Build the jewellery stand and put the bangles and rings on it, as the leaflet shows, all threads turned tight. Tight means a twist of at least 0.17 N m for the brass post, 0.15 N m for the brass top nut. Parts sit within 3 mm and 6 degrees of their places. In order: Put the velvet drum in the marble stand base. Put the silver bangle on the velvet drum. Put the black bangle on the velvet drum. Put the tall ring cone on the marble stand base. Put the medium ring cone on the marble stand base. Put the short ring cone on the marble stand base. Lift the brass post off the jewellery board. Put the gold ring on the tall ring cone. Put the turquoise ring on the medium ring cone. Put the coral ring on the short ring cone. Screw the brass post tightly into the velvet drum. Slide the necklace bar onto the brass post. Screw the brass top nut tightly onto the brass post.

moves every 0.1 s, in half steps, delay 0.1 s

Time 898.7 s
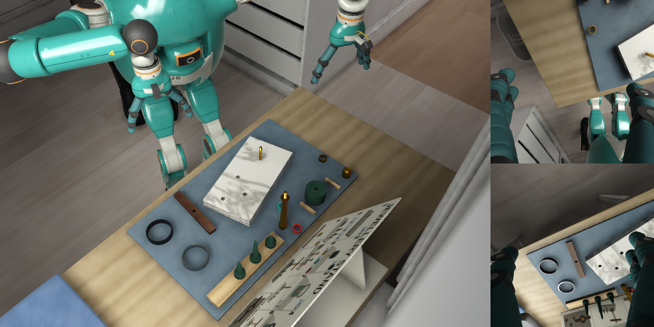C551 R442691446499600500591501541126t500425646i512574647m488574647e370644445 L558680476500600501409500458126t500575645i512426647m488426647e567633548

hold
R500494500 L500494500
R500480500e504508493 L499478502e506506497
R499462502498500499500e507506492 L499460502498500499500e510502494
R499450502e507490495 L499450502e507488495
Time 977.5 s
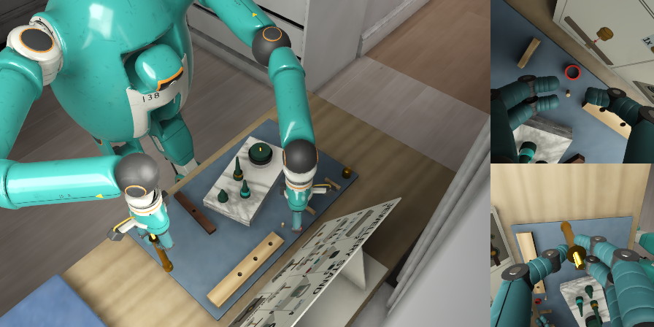C551 R448699365494600505429492570001t500489644i512510647m488504645e378644368 L527733397505600500486500401026t500522629i512479631m488478631e512657469

hold
hold
hold
L500516500
L501532499
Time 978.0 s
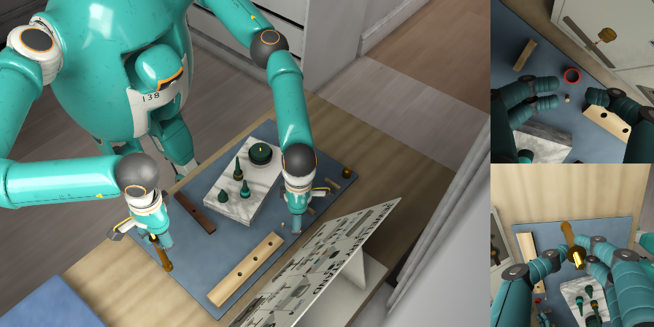C551 R448699365494600505429492570001t500490644i512510647m488504645e378644368 L527734397505600499486500401026t500522629i512479631m488478631e511658469

L501542499
L503540500
Ri500471483 L501534501
L501526501
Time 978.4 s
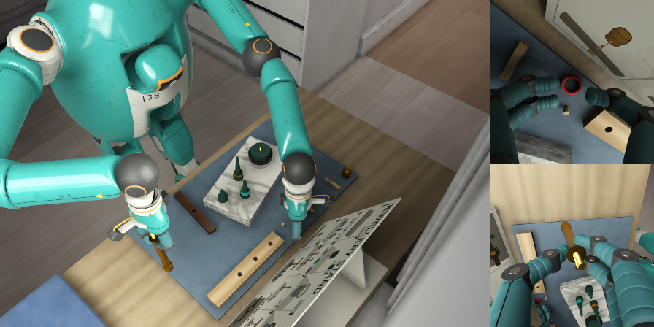C551 R448699365494600505429492570001t500490644i512510647m488504645e378645368 L527743397505600499486500401026t500522629i512479631m488478631e505664466

L500514500
hold
hold
Lt500495501i500505500m500504501
Lt500494501
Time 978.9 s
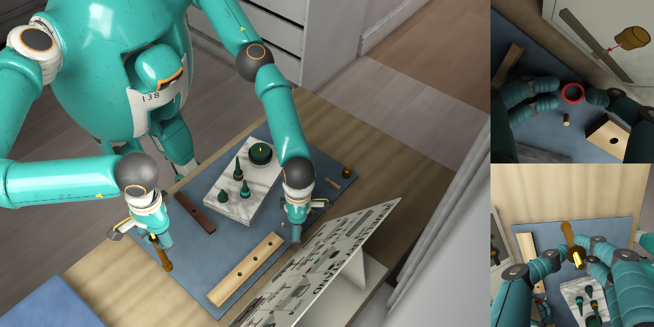C551 R448699365494600505429492570001t500489644i512510647m488504645e378644368 L527745397505600499486500401026t500522629i512479631m488479630e503665465

Lt500495500i500505500m500504501
L500498497t500497500i500504500m500505501
L500478497t500502500i500500499
L497452497499498501500t500499498i500504498m500502499
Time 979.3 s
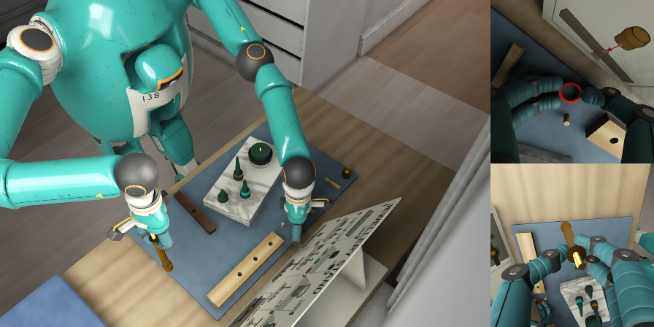C551 R448699365494600505429492570001t500489644i512510647m488504645e378645368 L527745397505600500486500401018t500518630i512483631m488482631e503664465

L489426505t500491494i500509495m500506496
L471414513t500484490i500514493m500511493
L446424524500498503500m500510494
L417444535501496504500t500485492i500514493
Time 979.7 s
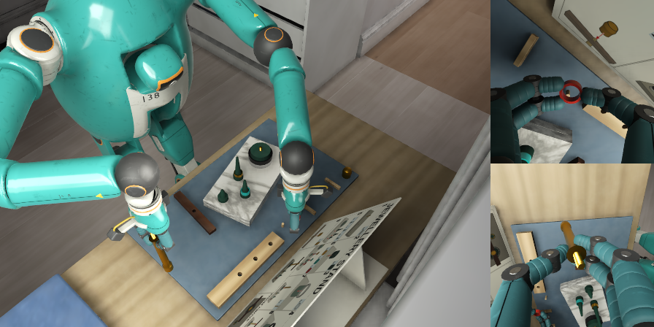C551 R448699365494600505429492570001t500489644i512510647m488504645e378644368 L524731398505600499487499401016t500517628i512483630m488485630e515656471

L399464544501496504500t500486493m500510495
L387474547501496504500t500488493i500513493
L386482548501494504500t500489494i500512494m500509496
L390486547t500490494m500508496
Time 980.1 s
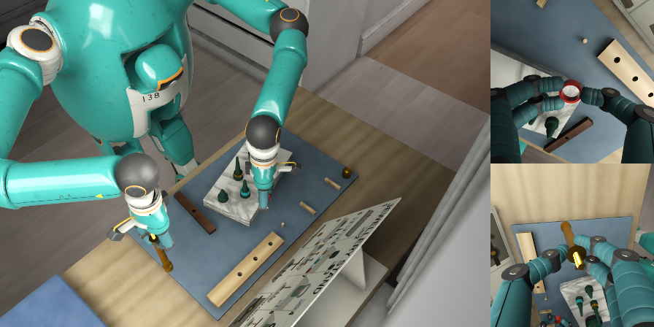C551 R448699365494600505429492570001t500489644i512510647m488504645e378645368 L503721407502600499490499400015t500517629i512483631m488484630e524649478

L403500540501496504500t500491495i500511495m500507497
L423516532i500510495
L451528522t500493496i500509496m500505497
Rm500485492 L476532509t500495497i500508496m500504498
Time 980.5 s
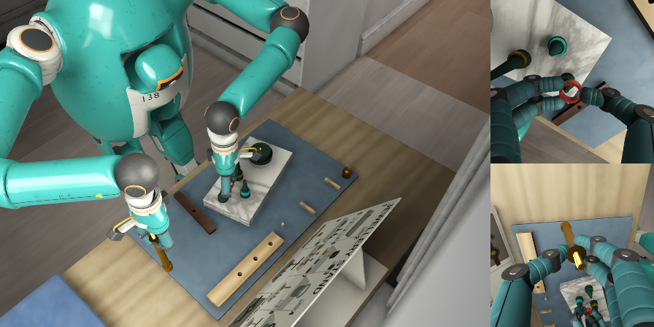C551 R448699365494600505429492570000t500490644i512510647m488504645e378645368 L483721416501600499494499400015t500517629i512483631m488484630e523649478

L493524501t500495498i500507497
hold
L500502500
hold
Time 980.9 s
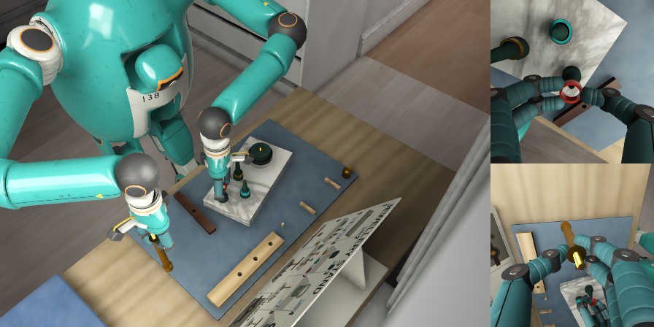C551 R448699365494600505429492570000t500490644i512510647m488504645e378645368 L480726418500600500494500400016t500517629i512483631m488485630e522652477

hold
L500508500506498494500
L499516501512498489500
L499520499
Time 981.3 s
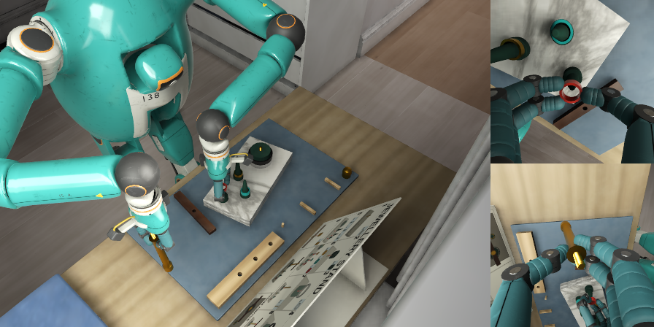C551 R448699365494600505429492570000t500490644i512510647m488504645e378644368 L480727418503600503494503400016t500517629i512483631m488485630e521652476

L499524499
L500526500
L501524501
L500518500
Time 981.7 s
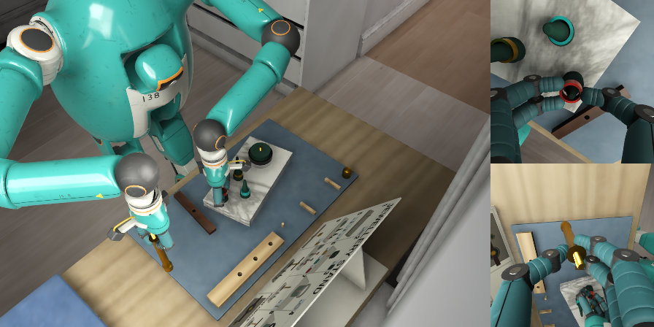C551 R448699365494600505429492570000t500490644i512510647m488504645e378644368 L480733418505600505494505400016t500517629i512483631m488485630e518655474

Ri500470482 L500512500
hold
L500502500
hold
hold
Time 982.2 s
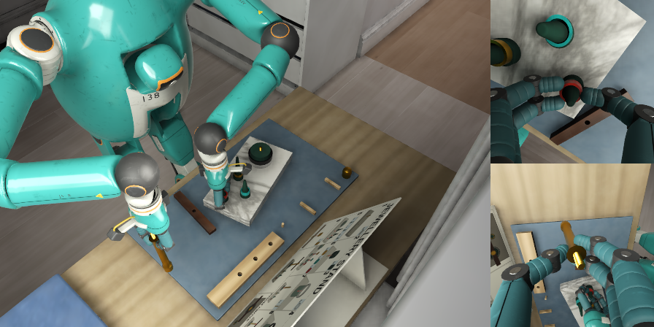C551 R448699365494600505429492570000t500489644i512510647m488504645e378644368 L480734418505600505494505400016t500517629i512483631m488485630e518656474

Lt500496498i500506497m500503498
Lt500499499i500502499m500501499
L500498500t500501500i500499500m500499500
L500494500t500502500i500498500m500498500
L500476500t500503500i500496500m500496500
L501452501t500503500m500496500
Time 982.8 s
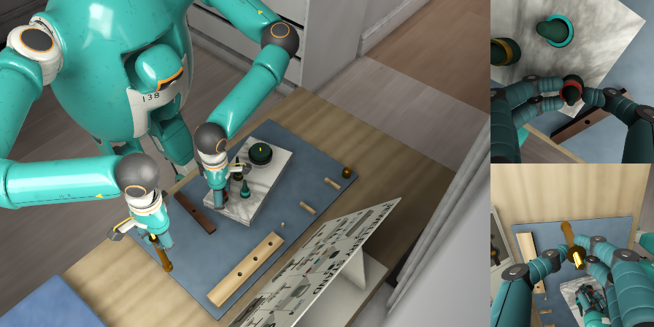C551 R448699365494600505429492570000t500489644i512510647m488504645e378645368 L480733418505600505494505400019t500519629i512482631m488483630e518655474

L507426507i500497500
L515412519
L539412540m500499501
L558424564500500503500
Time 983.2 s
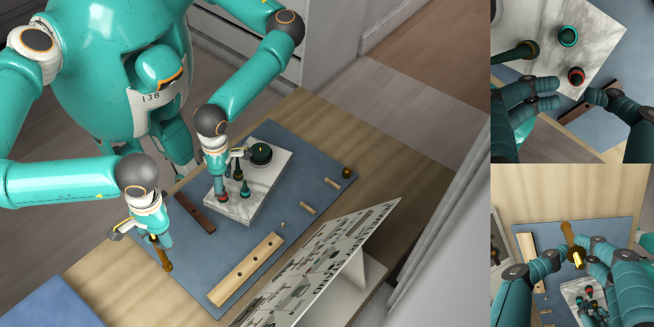C551 R448699365494600505429492570000t500490644i512510647m488504645e378644368 L481719419505600504494505400024t500521629i512479631m488480630e522647476

L572442578i500500499
L579458585499500501500
L581464588499500501500
L581464588
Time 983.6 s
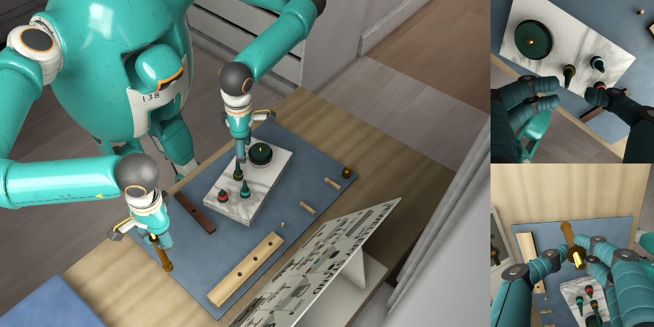C551 R448699365494600505429492570000t500490644i512510647m488504645e378645368 L496706435504600503494503400025t500522629i512479631m488479631e536639494

L581464588500500503500
L580464587e526468619
Rt500527484m500486493 L580464587e513466618
L580464587499500501500e503470619
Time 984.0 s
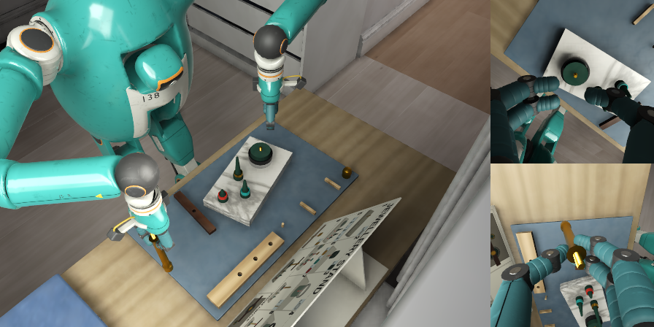C551 R448699365494600505429492570000t500490644i512510647m488504645e378645368 L514698455502600502494502400025t500522629i512479630m488479631e545633521

L581464588e494474622
L580466590500500503500e485476611
L579464585e476474603
L573474579
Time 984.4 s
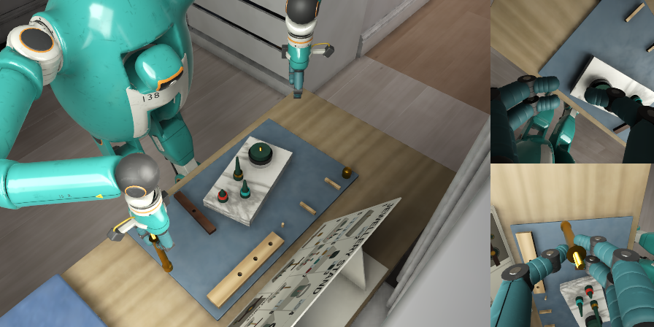C551 R448699365494600505429492570000t500489644i512510647m488504645e378644368 L532690474501600500494500400025t500522629i512479630m488479631e544627547

L562492568500500500500
L548512553
L529524530500500500500
L512528510
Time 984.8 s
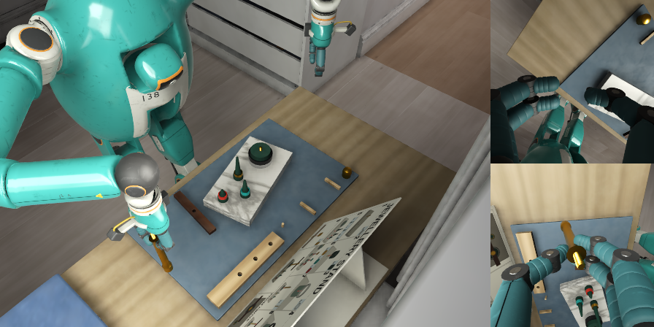C551 R448699365494600505429492570000t500489644i512510647m488504645e378644368 L545688489500600500494500400025t500522629i512479630m488479631e539624563

L503518503
L500506500
hold
hold
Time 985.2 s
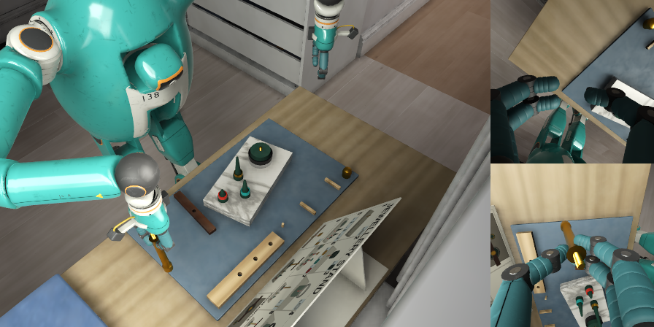C551 R448699365494600505429492570000t500489644i512510647m488504645e378644368 L547692490500600500494500400025t500522629i512479630m488479631e538625564

R504478507500498500500
R514458520500494500500
R531454547500484500500
R549462575499472501500
